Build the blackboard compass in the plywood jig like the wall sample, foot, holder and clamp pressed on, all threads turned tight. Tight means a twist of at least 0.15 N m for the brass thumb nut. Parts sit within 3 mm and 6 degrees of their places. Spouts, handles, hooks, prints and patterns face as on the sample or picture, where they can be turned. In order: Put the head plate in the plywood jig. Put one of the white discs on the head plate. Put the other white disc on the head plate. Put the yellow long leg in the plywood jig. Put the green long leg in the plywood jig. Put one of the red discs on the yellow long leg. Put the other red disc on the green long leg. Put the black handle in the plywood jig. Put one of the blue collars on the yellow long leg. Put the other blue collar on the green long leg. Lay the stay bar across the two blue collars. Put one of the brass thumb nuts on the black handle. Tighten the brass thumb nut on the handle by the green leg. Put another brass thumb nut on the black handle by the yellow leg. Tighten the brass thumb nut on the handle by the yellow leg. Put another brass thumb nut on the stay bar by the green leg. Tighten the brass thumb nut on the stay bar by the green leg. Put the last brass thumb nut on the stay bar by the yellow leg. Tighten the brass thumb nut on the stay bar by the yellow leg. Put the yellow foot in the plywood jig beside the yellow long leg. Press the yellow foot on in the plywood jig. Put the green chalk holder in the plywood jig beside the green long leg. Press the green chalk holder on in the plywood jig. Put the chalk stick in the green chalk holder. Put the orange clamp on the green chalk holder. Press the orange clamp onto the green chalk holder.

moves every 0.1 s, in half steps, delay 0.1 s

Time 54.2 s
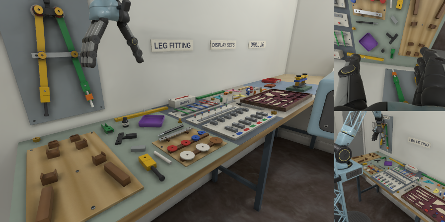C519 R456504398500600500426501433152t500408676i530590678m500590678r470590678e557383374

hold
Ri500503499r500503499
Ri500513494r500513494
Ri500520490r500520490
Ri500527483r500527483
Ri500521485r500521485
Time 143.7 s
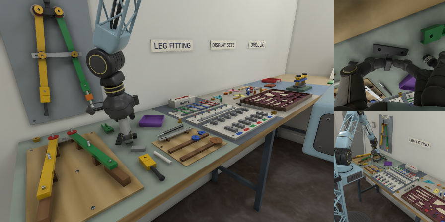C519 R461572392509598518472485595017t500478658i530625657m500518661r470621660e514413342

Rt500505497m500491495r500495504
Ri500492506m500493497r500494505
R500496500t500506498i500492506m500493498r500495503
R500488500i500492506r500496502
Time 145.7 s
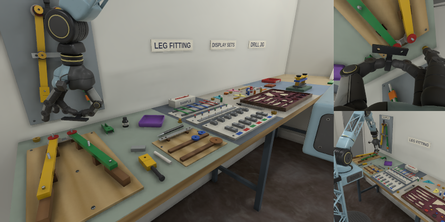C519 R417549391484598512403486483013t500479658i530595676m500516660r470595676e520416366

R435504501497438503500
R445510499499448504500
R462516499500464503500
R480520500499480501500
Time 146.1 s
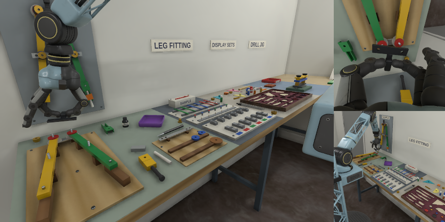C519 R405550391480598504416485447013t500479658i530595676m500516660r470595676e518424374

R493516499499492501500
hold
hold
hold
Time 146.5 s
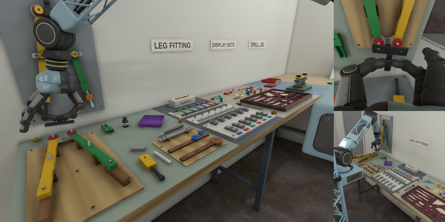C519 R402553391479598501422484440013t500479658i530595676m500516660r470595676e516428377

R501500501
hold
hold
R500504500503496497500
R497510500503492494500
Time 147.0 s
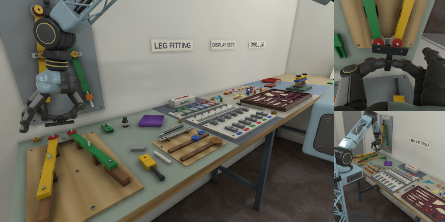C519 R402553391480598502422485439013t500479658i530595676m500516660r470595676e516428377

R494520497504486490500
R494526500506484489500
R496524499506488491500
R500522500
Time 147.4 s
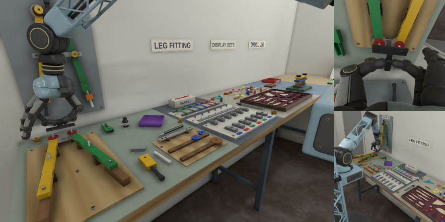C519 R401557391486599503427492432013t500479658i530595676m500516660r470595676e513433376

R500518500
R500516500
R500516500
R500516500
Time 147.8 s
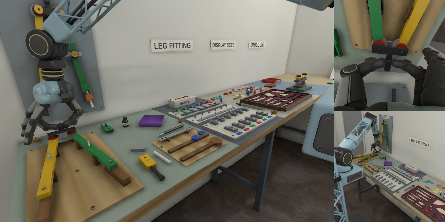C519 R401561391487599504428493431013t500479658i530595676m500516660r470595676e511436376

R500510500
hold
hold
hold
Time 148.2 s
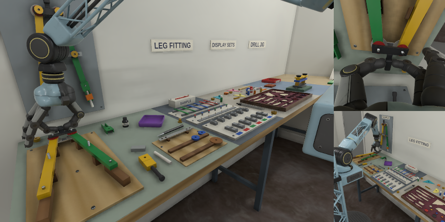C519 R401563391487599504428493431013t500479658i530595676m500516660r470595676e510437376

Rt500505497m500494498
R500498500t500502499m500498499
R501496501t500499500m500500501
R501494501m500501500
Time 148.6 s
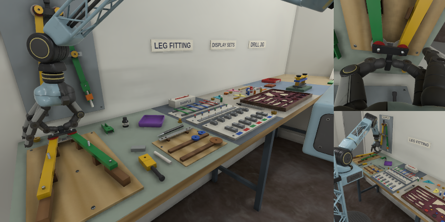C519 R401563391487599504428493431015t500479658i530595676m500517660r470595676e510437376

R500488500t500499500
R501480499t500499500m500501499
R507466498t500497499m500502499
R521456498t500493500i500510495m500508499r500510495
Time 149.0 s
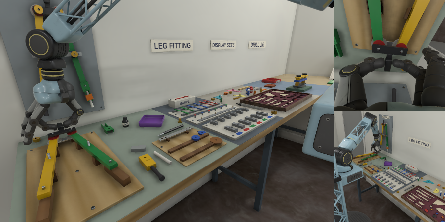C519 R402559390486599504428493431018t500477658i530595676m500518660r470595676e511434376

R551462497500500497500t500493500i500517491m500508500r500519489
R581476495500502497500t500496500i500517490r500520488
R600490494499502496500t500499500i500516489r500518488
R610496493499504496500i500513490r500511492
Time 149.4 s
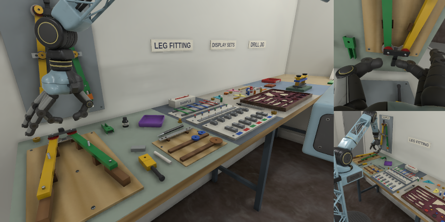C519 R413553390487599504427494432031t500471658i530612667m500526660r470614665e517425376

R612500491497504494500i500510492r500507494
R612500491e558444506
R612498491497502494500r500505496e558448506
R613500493498504493500e555450501
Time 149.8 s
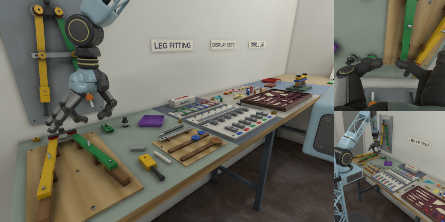C519 R439553388490599503425494434031t500472658i530624658m500526660r470621660e533409376

R610500493i500501499r500504497e554452496
R610500493497502494500e554454494
R613498493497502494500e552456492
R612500491497504494500e552458492
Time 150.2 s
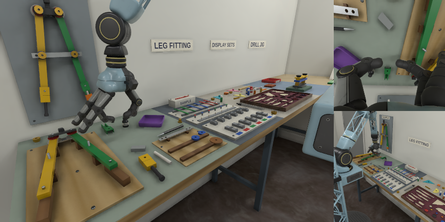C519 R459553386492600502424496435031t500472658i530624657m500526660r470625657e541401375

R610500493499504496500e552462492
R610500493500504494500
R610500493498502493500
R610500493497502494500
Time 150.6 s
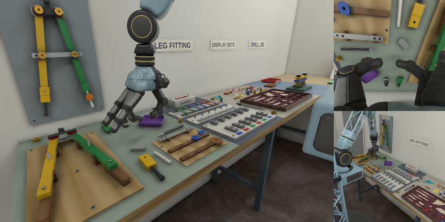C519 R485553384495600502422498437031t500472658i530624657m500526660r470624658e555390372

R610500493497504494500
R610500493
R606502492499504496500
R599506493499502496500
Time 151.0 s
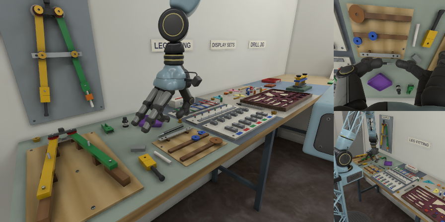C519 R505553382497600501421498439031t500472658i530624657m500526660r470624658e563386370

R579514496499502496500
R557522496499502496500
R531526497
R513522498
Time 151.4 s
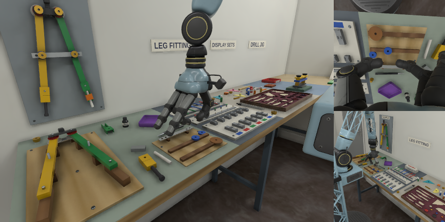C519 R520557381499600500420499440031t500472658i530624657m500526660r470624658e568383370

R503512500
hold
hold
hold
hold
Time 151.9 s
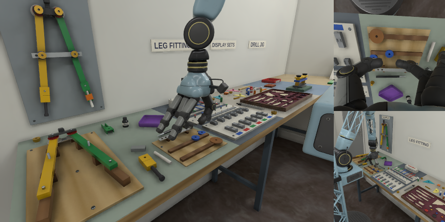C519 R520559381500600500420500440031t500472658i530624657m500526660r470624658e567384370

R500506500
R500514500
R500526500
R500536500
R500538500501500499500
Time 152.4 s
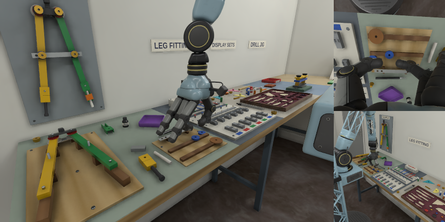C519 R520563381500600500420500440031t500472658i530624657m500526660r470624658e562387372

R500536500
R500528500
R500520500
hold
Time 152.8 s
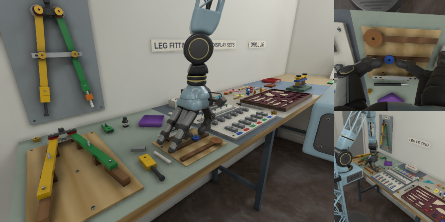C519 R520569381501600500420500440031t500472658i530624657m500526660r470624658e556390373

hold
hold
hold
Rt500502500m500498500
Rt500505500m500495500
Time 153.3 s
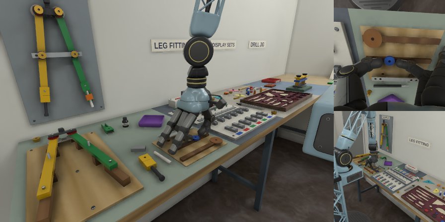C519 R520570381500600500420501440031t500472658i530624657m500526660r470624658e555391373

hold
Rt500504500m500495500
Rt500503500m500495500
Rt500503500m500495500
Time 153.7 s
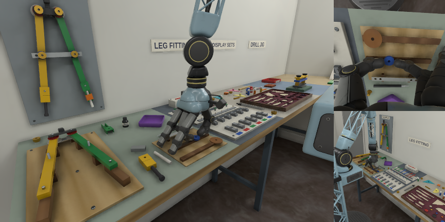C519 R520570381500600500420501440021t500476658i530624657m500521660r470624658e555391373

Rt500499499i500499501m500498499r500500499
Rt500501498i500495504m500496497r500498502
Ri500493506r500496503
R500492500t500504498i500492506m500495498r500496503
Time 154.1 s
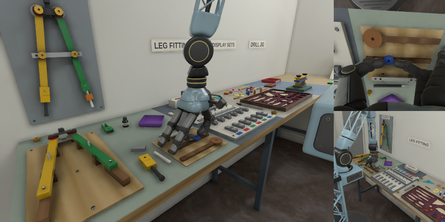C519 R520570381500600500420501440021t500476658i530620660m500519659r470620661e555391373

R500480500i500492506m500494498r500495504
R500460500t500505498i500492506m500493498r500497502
R494444497i500492505m500492497r500497502
R474430492500496500500t500506498i500492505r500498502
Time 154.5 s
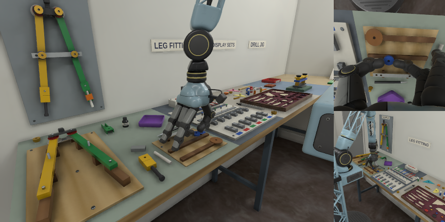C519 R520563381500600501420501440020t500476658i530610668m500519660r470609669e562386371

R450424485500494500500i500492505r500499500
R422434477497492500500i500492505
R405452469497490500500i500492504r500497502
R393472466499490499500i500493504r500493504
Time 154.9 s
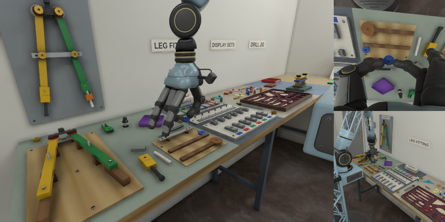C519 R506549377500600500423500436020t500476658i530601674m500519660r470608670e567383366

R389484465500490500500i500494503r500494504
R389492465500488500500
R391498466499488501500
R389500465499488501500r500500499
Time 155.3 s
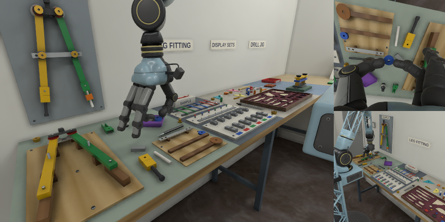C519 R483547370501600500429501430020t500476658i530595676m500519660r470602674e555388367

R389500465500490503500
R389500465501488501500r500500499
R391500466501488501500r500495502
R389500468499488501500
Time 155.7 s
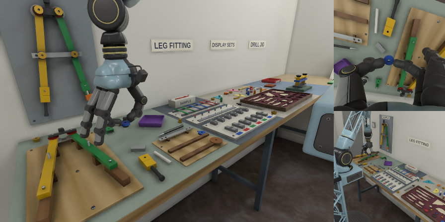C519 R463547364501600500434501425020t500476658i530595676m500519660r470601673e545394367

R391500466500490503500r500494503
R389500465500490503500
R391500463500488503500
R392500467500488503500
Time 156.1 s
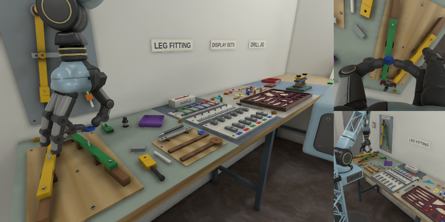C519 R440547356501600500440500420020t500476658i530595676m500519660r470595676e531404366

R401502470501490501500
R416508474501492501500
R436514480500492503500
R463516489
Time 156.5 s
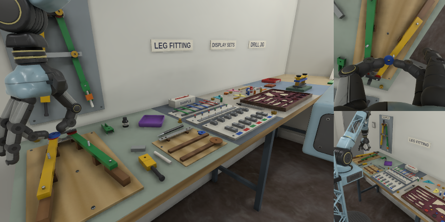C519 R421548351501600500446501416020t500476658i530595676m500519660r470595676e518416363

R483516495
R496512499
hold
hold
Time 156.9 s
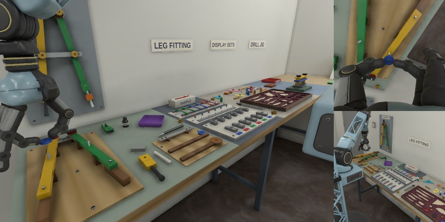C519 R417551350500600500447500415020t500476658i530595676m500519660r470595676e514420362

hold
hold
R500508500
R499516499
R497528500499500499500
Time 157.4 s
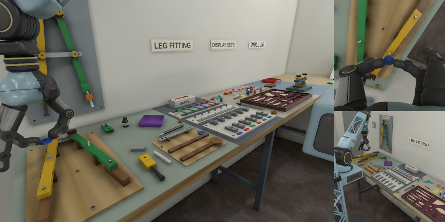C519 R417552350500600500447500415020t500476658i530595676m500519660r470595676e514420362

R496534499
R499532499
R499522499
R500518500
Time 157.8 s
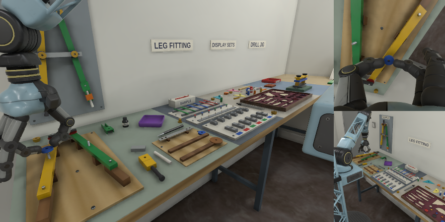C519 R417558349500600499447500415020t500476658i530595676m500519660r470595676e512424363

R501520501
R501520501
R501516501
R500510500
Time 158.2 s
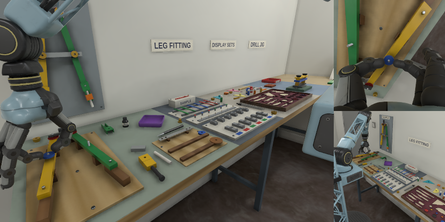C519 R417562349500600500447500415020t500476658i530595676m500519660r470595676e510427363

hold
hold
hold
R501500501
hold
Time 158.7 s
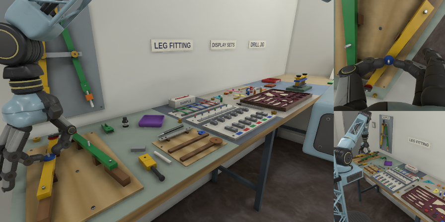C519 R417563349500600500447500415020t500476658i530595676m500519660r470595676e510427363

R501500501
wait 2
R501498501t500503499m500496498
Rt500499500m500499500
R500496500m500501500
R500494500t500499500
R500488500t500498500i500502499m500502500r500502499
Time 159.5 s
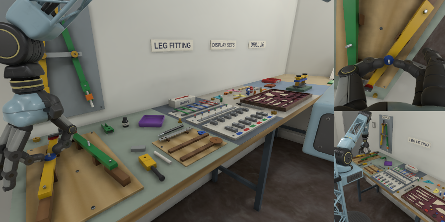C519 R417563350500600500447500415021t500476658i530595676m500519660r470595676e510427363

R503480500t500496500i500515492m500506500r500515492
R507464501i500517491m500506500r500520489
R517452505i500516490r500519488
R546458519500502500500i500514490r500514489
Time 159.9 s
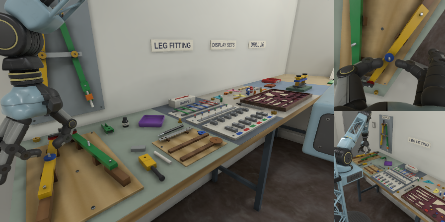C519 R418556350500600500447500415030t500472658i530611668m500525660r470613666e513422363

R574472530500504500500i500512491r500510492
R595488540500506500500i500509493r500507494e561444529
R602496541499506499500r500504497
R605500544500504497500i500502498r500502498
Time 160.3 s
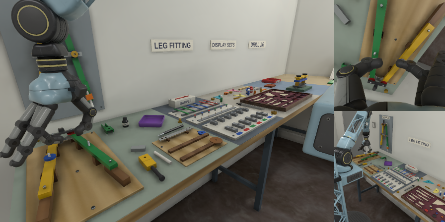C519 R433553356499600500445500417031t500471658i530623659m500526660r470623658e522413366

R605500544500504497500
R607498542501506499500
R608500544500506500500
R607500542499506499500
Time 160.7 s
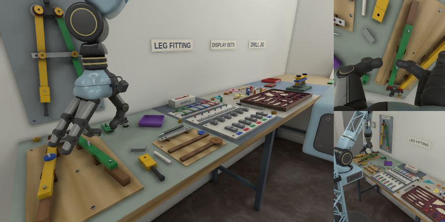C519 R458553366499600500441500419032t500471658i530624657m500526660r470624657e538400371

R605500544499506499500
R604500545500506497500
R605498544
R604498542501504499500
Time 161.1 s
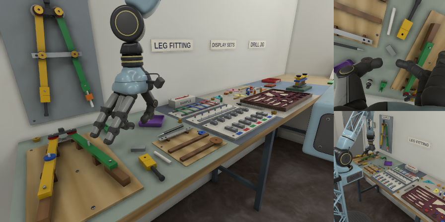C519 R477553374500600500439500421032t500471658i530624657m500526660r470624657e548395372

R605500541500506500500
R605500541499506499500
R605500544500506497500
R605500544501506499500
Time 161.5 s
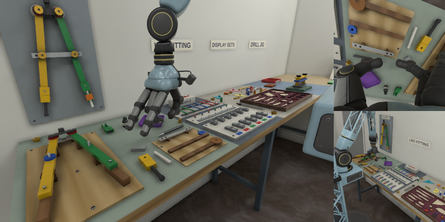C519 R498553382499600500436499423032t500471658i530624657m500526660r470624657e561388374

R604500542501506499500
R601506543
R592514540499504499500
R573526529499504499500
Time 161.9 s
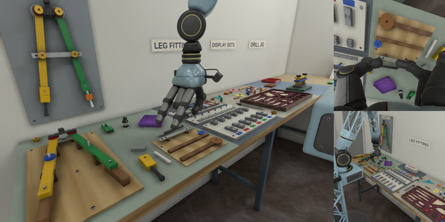C519 R522554392500600500433500426032t500471658i530624657m500526660r470624657e575384375

R551534519501504499500
R524532510
R510524504
R503512503
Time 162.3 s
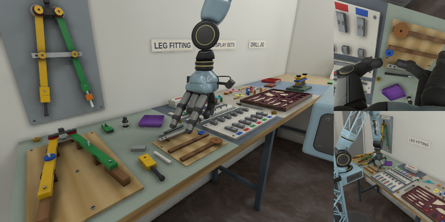C519 R528560394500600500432500427032t500471658i530624657m500526660r470624657e575385378

hold
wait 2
R500500500
hold
hold
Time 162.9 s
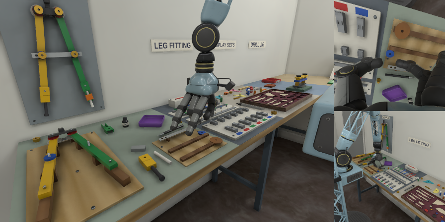C519 R529561394500600500432500427032t500471658i530624657m500526660r470624657e573386379

hold
R500506500
R499514499
R499526499
R500536497
